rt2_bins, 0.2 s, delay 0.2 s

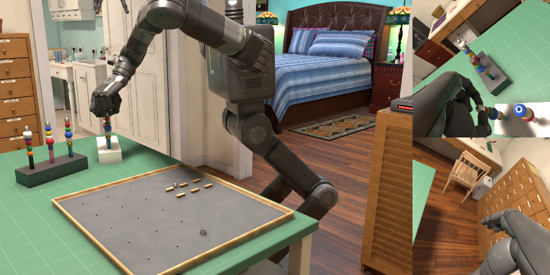R 417 -371 478, 0 0 -100, 100 0 0, 96, tips 15 -12 123, 21 106 124, 4 106 125, -13 107 122, -28 104 102. L 475 111 142, -1 1 -100, -86 -51 0, 2, tips 18 -34 106, 19 -57 108, 7 -44 67, -10 -40 60, -21 -40 54. Base. Camera 479 1350 423, -24 -93 -28, -97 26 -1

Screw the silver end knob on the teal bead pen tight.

0 128 128 128 128 128 128 0 128 128 128 128 128 128 128 128 128 128 128 128 128 128 128 129 128 128 127 129 63 255 128 128 128 128 128 128 128 128 128 128 128 128 128 127 127 128 128 128
